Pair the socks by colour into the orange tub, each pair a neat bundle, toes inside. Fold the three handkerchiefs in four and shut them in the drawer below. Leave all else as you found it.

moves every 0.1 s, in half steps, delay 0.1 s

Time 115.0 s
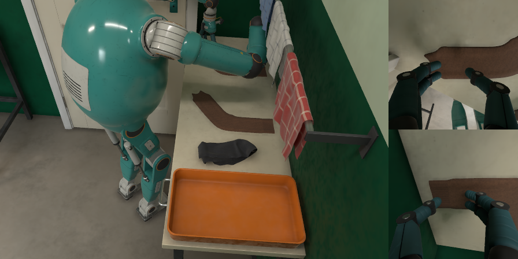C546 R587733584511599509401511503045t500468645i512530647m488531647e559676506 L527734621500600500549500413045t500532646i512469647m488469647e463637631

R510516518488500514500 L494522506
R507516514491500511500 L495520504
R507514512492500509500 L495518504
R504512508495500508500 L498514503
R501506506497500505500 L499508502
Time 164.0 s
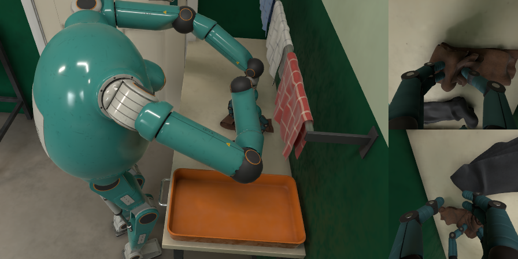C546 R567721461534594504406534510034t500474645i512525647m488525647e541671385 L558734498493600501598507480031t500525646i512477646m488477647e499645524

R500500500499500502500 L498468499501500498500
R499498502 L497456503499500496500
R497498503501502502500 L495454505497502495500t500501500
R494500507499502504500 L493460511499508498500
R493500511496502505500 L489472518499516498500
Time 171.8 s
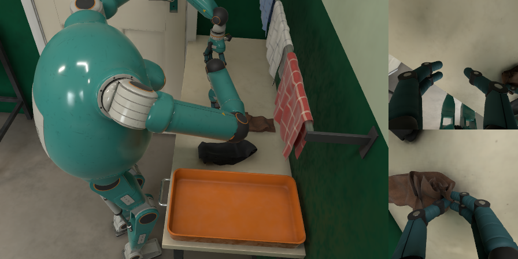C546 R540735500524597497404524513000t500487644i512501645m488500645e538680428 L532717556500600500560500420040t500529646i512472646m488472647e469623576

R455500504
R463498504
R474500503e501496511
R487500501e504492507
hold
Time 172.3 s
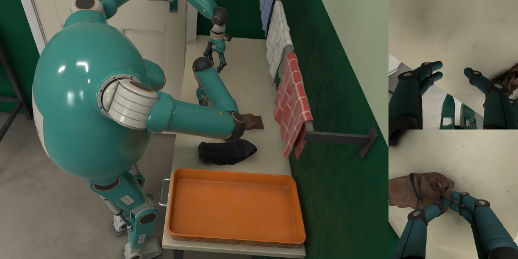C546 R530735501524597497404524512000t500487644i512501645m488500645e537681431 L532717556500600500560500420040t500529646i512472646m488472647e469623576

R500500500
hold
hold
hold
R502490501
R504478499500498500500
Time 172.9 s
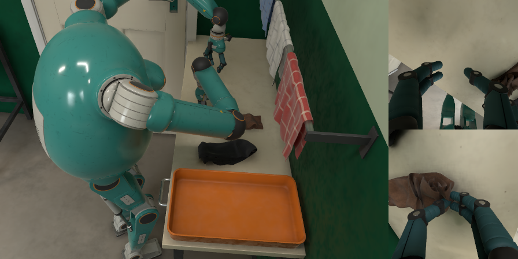C546 R530734501524597497404524512000t500487644i512501645m488500645e537681431 L532717556500600500560500420040t500529646i512472646m488472647e469623576

R511466499500496500500e516466500
R517460498500496500500e523452500
R521458500e519458497
R523464498500498500500
R532466496
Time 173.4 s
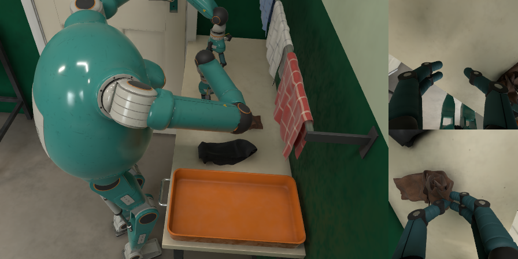C546 R534725501524597498403524510000t500487644i512501645m488500645e541671430 L532717556500600500560500420040t500529646i512472646m488472647e469623576

R538468496
R541476495
R545484496
R547490496
R547494496
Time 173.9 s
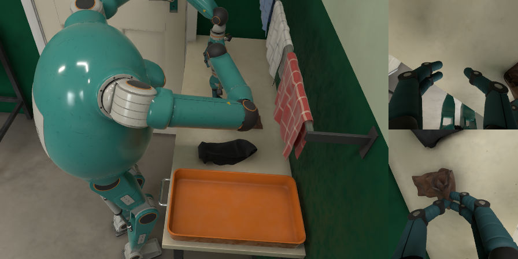C546 R547718499524597498403524509000t500488644i512501645m488500645e544666427 L532717556500600500560500420040t500529646i512472646m488472647e469623576

R547496494
R549498495
R549502497499500502500
R547508494
R543518493501500504500
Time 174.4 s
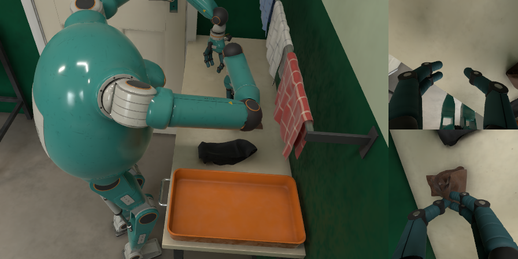C546 R560718498523597497403523509000t500488644i512501645m488500645e545664425 L532717556500600500560500420040t500529646i512472646m488472647e469623576

R541526495500500506500
R538528496502500507500
R532530496502500509500
R526532497501500511500
R519532499501500511500
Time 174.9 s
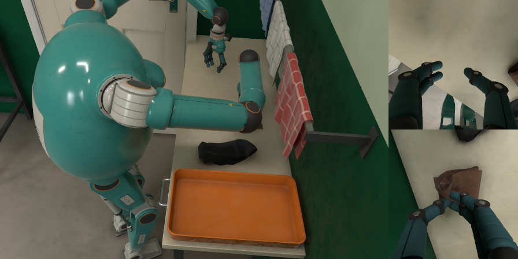C546 R569725497515599498402515510000t500488644i512501645m488500645e545666425 L532717556500600500560500420040t500529646i512472646m488472647e469623576

R513526497502500509500
R508518500502500507500
R504510501
hold
hold
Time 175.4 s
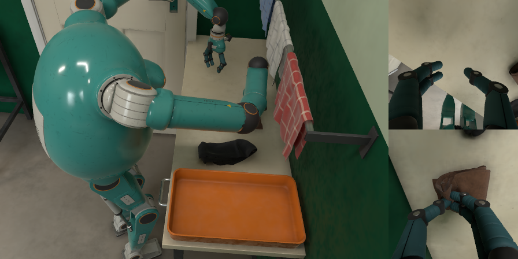C546 R571730496509600499401509510000t500488644i512501645m488500645e544668425 L532717556500600500560500420040t500529646i512472646m488472647e469623576

hold
R501500498
hold
hold
R502500501
R508506502
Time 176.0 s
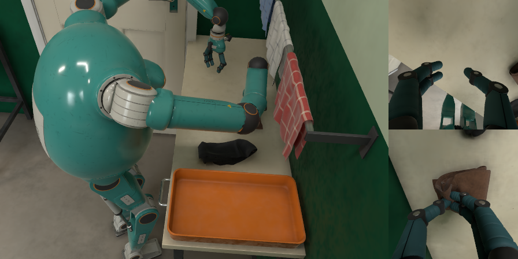C546 R572730496509600499401509510000t500488644i512501645m488500645e544668425 L532717556500600500560500420040t500529646i512472646m488472647e469623576

R514510502
R513508499
hold
R500500500
hold
hold
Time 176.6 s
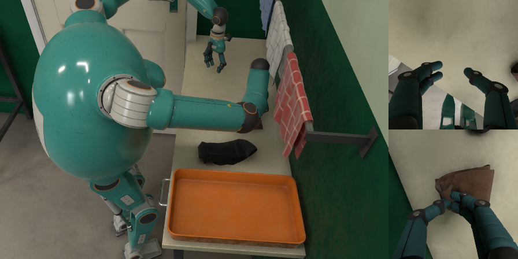C546 R574732496509600499401509510000t500488644i512501645m488500645e544668426 L532717556500600500560500420040t500529646i512472646m488472647e469623576

Rt500517492i500489494m500488493
R500498500t500507496i500501498m500501498
Rt500494500i500515501m500516501
Rt500488501i500519501m500521501
Rt500486503i500521502m500521502
Rt500492502i500511501m500512501
Rt500498501
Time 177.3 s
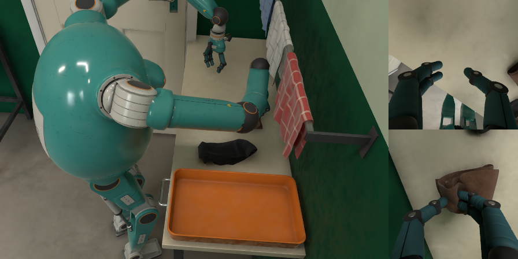C546 R574731496509600499401509510030t500476646i512523646m488522647e544668426 L532717556500600500560500420040t500529646i512472646m488472647e469623576

Rm500501500
hold
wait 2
R500490500499500498500t500492500i500508500m500508500
R498476499498500493500t500490500i500510500m500510500
R494466500499500489500
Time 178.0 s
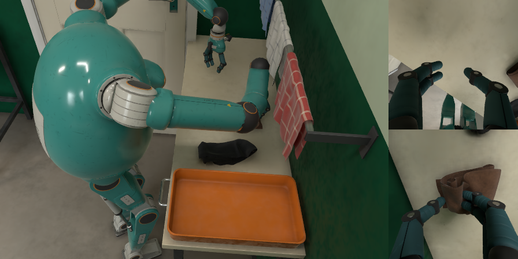C546 R574729496512599498401512510042t500470646i512529647m488528647e544667426 L532717556500600500560500420040t500529646i512472646m488472647e469623576

R489464501499498487500
R483466502499498489500
R477470502500500494500
R468474504499500496500
R460478503499500496500
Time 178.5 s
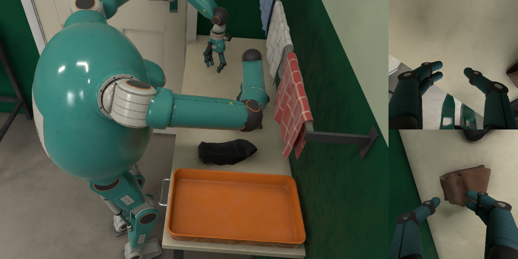C546 R569721497520598498402520509050t500466646i512533647m488533647e546664424 L532717556500600500560500420040t500529646i512472646m488472647e469623576

R456484502499500496500
R458488503499500496500
R466494501
R475498501
R487500501500500500500
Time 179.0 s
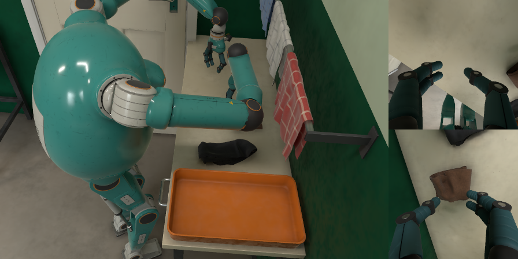C546 R559717497524597498403524509050t500466646i512533647m488533647e546664424 L532717556500600500560500420040t500529646i512472646m488472647e469623576

R496500501
hold
hold
R498508501
R496518501
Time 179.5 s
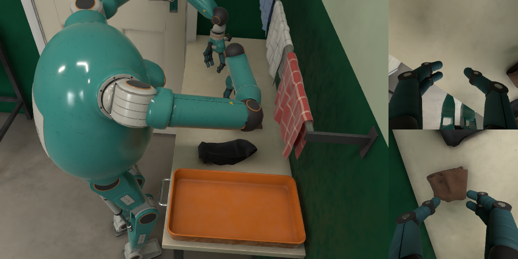C546 R557718498524597498403524509050t500466646i512533647m488533647e545664424 L532717556500600500560500420040t500529646i512472646m488472647e469623576

R494528500499500498500
R494534500
R494536498
R494538498501500498500
R496538499
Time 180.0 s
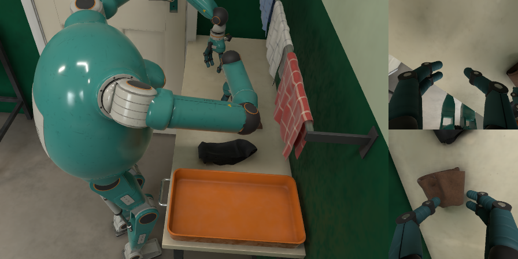C546 R556727497525597497404525509050t500466646i512533647m488533647e544669424 L532717556500600500560500420040t500529646i512472646m488472647e469623576

R498536499
R498534499
R498530499
R500522500
R500514500
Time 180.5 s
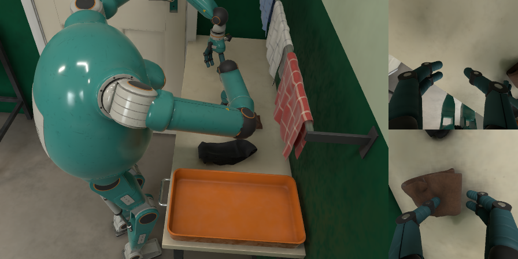C546 R556736497526597497404526509050t500466646i512533647m488533647e542673424 L532717556500600500560500420040t500529646i512472646m488472647e469623576

R499508498
hold
Rt500500499
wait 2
R502504501t500504500i500495500m500495500
R504506501
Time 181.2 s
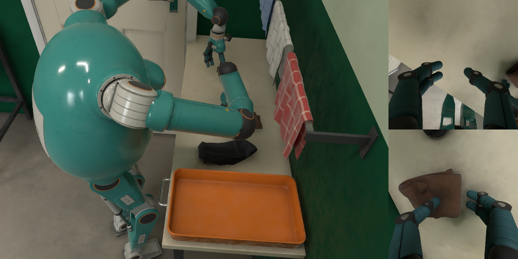C546 R556737497526597497404526509048t500467645i512532647m488532647e542673424 L532717556500600500560500420040t500529646i512472646m488472647e469623576

R506504500t500504500i500495500m500495500
R506504500t500504500i500495500m500495500
R504504499t500504500i500495500m500495500
R504504499t500504500i500495500m500495500
R504504499t500504500i500495500m500495500
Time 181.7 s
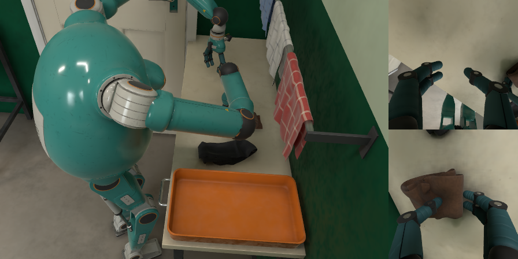C546 R557737497526597497404526509035t500472645i512524646m488524647e542673424 L532717556500600500560500420040t500529646i512472646m488472647e469623576

R504504499t500504500i500495500m500495500
R506504500t500504500i500495500m500495500
R506506500t500504500i500495500m500495500
R506506500t500504501i500495500m500495500
R504506499i500495500m500495500
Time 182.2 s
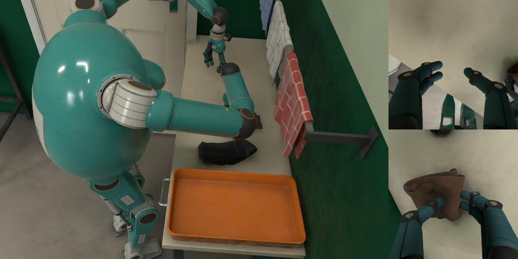C546 R558737497526596498404526509025t500476645i512518647m488518647e542673424 L532717556500600500560500420040t500529646i512472646m488472647e469623576

R506508500t500504500i500494500m500495500
R507508498t500505500i500494500m500494500
R507508498t500505500i500494500m500494500
R507510498t500499500i500493499m500493499
R507510498t500499500i500493499m500493499
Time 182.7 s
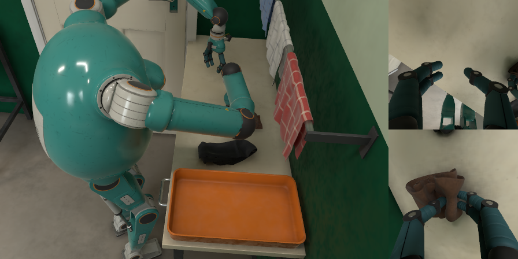C546 R559737497526596498404526509017t500479646i512513647m488513648e542673424 L532717556500600500560500420040t500529646i512472646m488472647e469623576

R507510498i500493499m500492499
R507510498m500493499
Rt500501500i500494500m500492499
Rt500501500i500493500m500492499
Rt500501500i500493499m500492499
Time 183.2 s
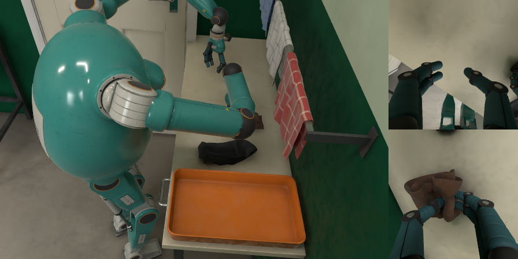C546 R560737497526596498404526509016t500475646i512508648m488507648e542673424 L532717556500600500560500420040t500529646i512472646m488472647e469623576

Ri500496498m500496498
Rt500513496i500491495m500490495
Rt500521492i500485492m500484491
R501506498t500526490i500482491m500482490
R498504499t500524491
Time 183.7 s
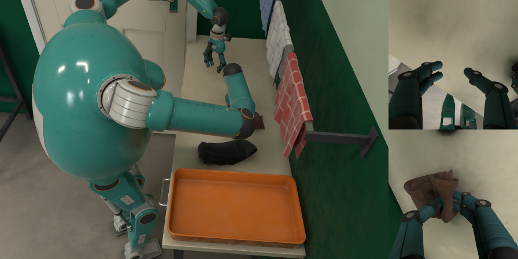C546 R561737497527596498404527509008t500477645i512502645m488502646e542673424 L532717556500600500560500420040t500529646i512472646m488472647e469623576

R498502499
R498500499
R498498499
R500498500
R500498500
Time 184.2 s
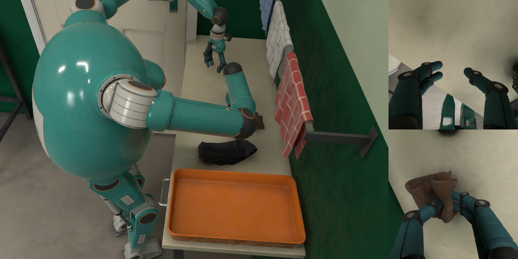C546 R560736497526596497404526509007t500477645i512502646m488502646e542672424 L532717556500600500560500420040t500529646i512472646m488472647e469623576

R498496499
R498492499
R500488500
R500482500
R500476500
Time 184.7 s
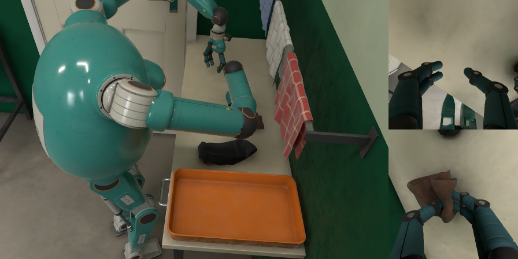C546 R560733497526597497404526509007t500478645i512502646m488502646e543671424 L532717556500600500560500420040t500529646i512472646m488472647e469623576

R504470501
R504466499
R506460500
R509456498
R511456497
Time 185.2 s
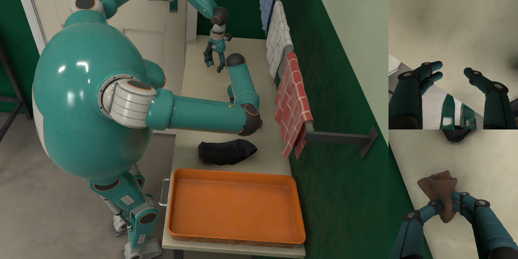C546 R562723497526597498404526509007t500478645i512502646m488502646e545666423 L532717556500600500560500420040t500529646i512472646m488472647e469623576

R513458497
R509460496
R505468495
R503482497
hold
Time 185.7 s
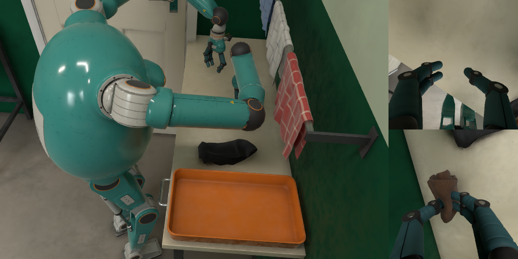C546 R564713496526597498404526509007t500478645i512502646m488502646e547661422 L532717556500600500560500420040t500529646i512472646m488472647e469623576

hold
hold
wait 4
R500498500
R498488491501500498500
R500474479
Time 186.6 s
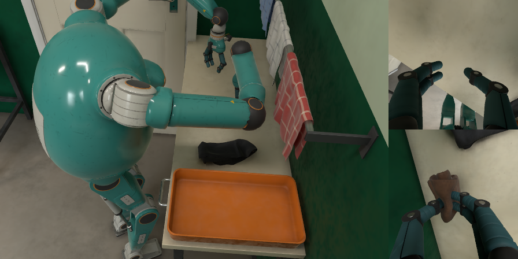C546 R564711494526596498404526509007t500478645i512502646m488502646e547660422 L532717556500600500560500420040t500529646i512472646m488472647e469623576

R499460466499502498500
R498454456499502496500
R497460449499500496500
R496470445499500498500
R498480441499500498500
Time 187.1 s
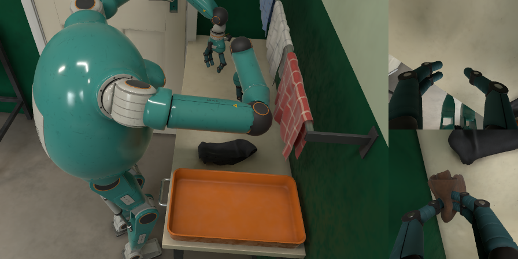C546 R563702483529596497405529509007t500478645i512502646m488502646e549655410 L532717556500600500560500420040t500529646i512472646m488472647e469623576

R499484437
R500486434
R500488432501500498500
R501490430499500498500
R503492430
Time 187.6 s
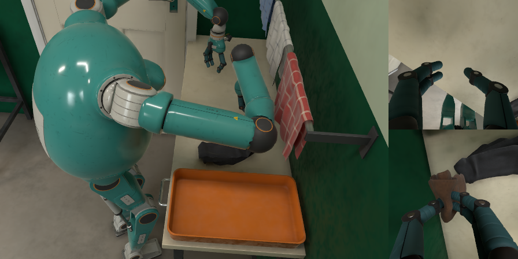C546 R563698462532595497406532509007t500478645i512502645m488502646e548652392 L532717556500600500560500420040t500529646i512472646m488472647e469623576

R505496431499500498500
R505498431
R504498433
R506498433499502498500
R508500434
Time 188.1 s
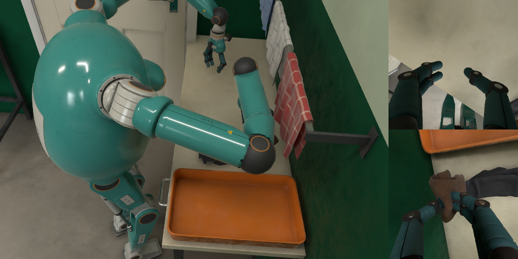C546 R564697443534594496406534509007t500478645i512502645m488502646e541648373 L532717556500600500560500420040t500529646i512472646m488472647e469623576

R508502432501500498500
R508502432501500498500
R508502432499500498500
R508502434499500498500
R510502432499500498500
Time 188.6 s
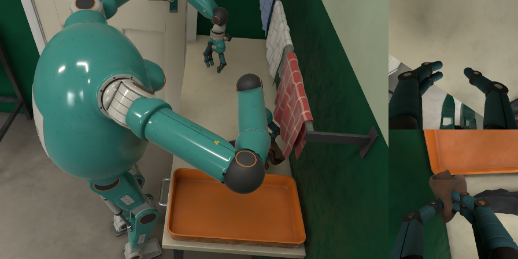C546 R567698424536593496407536509007t500478645i512502645m488502646e530640355 L532717556500600500560500420040t500529646i512472646m488472647e469623576

R510502432501500496500
R512502435
R512504433501500498500
R515508431
R515514430499500498500
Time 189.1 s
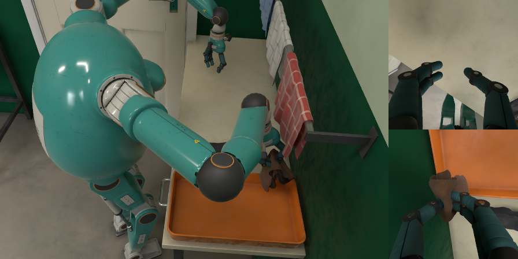C546 R571699405538593497408538509007t500478645i512501645m488501646e516627344 L532717556500600500560500420040t500529646i512472646m488472647e469623576

R515520431
R515524438
R512528447
R512534464501502498500
R508540477
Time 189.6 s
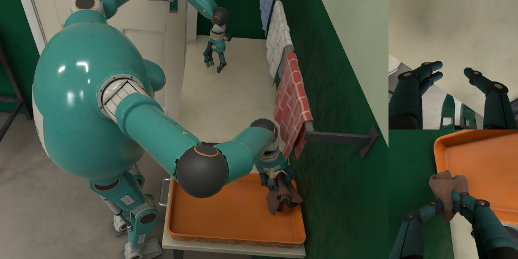C546 R574707391539592496408539509007t500478645i512501645m488501646e509621341 L532717556500600500560500420040t500529646i512472646m488472647e469623576

R508536488
R504526493
R503514497
hold
R500500500
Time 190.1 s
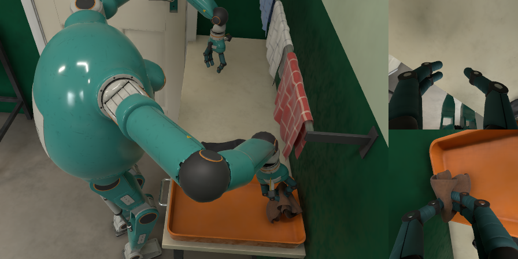C546 R576712390539592496408539509007t500478645i512501645m488501646e510624341 L532717556500600500560500420040t500529646i512472646m488472647e469623576

hold
hold
hold
hold
hold
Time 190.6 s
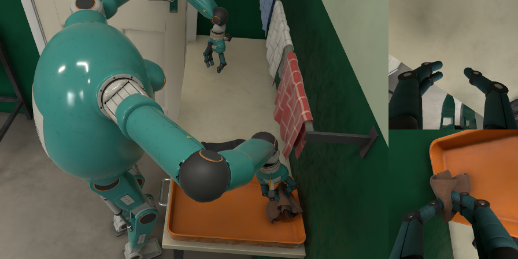C546 R575712390539592496408539509007t500478645i512501645m488501646e510624341 L532717556500600500560500420040t500529646i512472646m488472647e469623576

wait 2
R498508501
R496518501
R494528500
R490534499
R485536500
